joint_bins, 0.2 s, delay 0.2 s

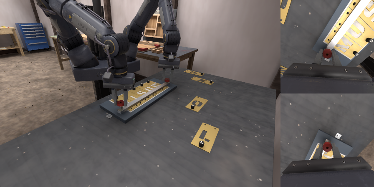R joints -2 56 16 73 -38 63 -111, 575 -103 65, 0 0 -100, -59 -80 0, 30. L joints -1 35 -6 106 -27 41 157, 452 232 52, 0 0 -100, -65 -76 0, 29. Torso joints 542. Base. Camera 1036 -268 372, -77 42 -48, 48 88 0

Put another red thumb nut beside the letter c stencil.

128 129 128 128 128 128 128 0 128 128 128 128 128 128 128 2 128 128 128 128
